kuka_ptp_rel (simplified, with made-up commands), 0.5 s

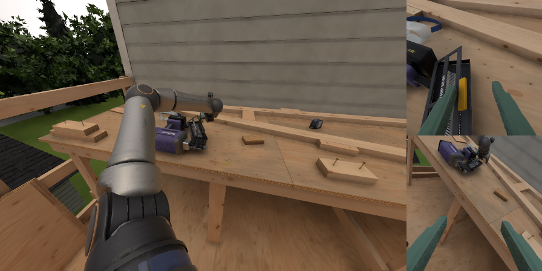R joints 66 35 -21 112 -75 83 -32, 395 -56 266, 11 90 -43, 94 4 33, 80. L joints -29 117 10 82 -119 63 90, 468 697 114, 25 76 -60, 95 -32 0, 52. Torso joints 202. Camera 87 78 427, 44 74 -50, 86 -51 0

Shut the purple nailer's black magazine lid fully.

R: PTP_REL {A1 0.05, A2 -0.08, A3 -0.10, A4 -0.08, A5 -0.07, A6 0.00, A7 -0.01}
L: PTP_REL {A1 -11.62, A2 2.57, A3 2.69, A4 -2.62, A5 -0.99, A6 -4.60, A7 7.37}
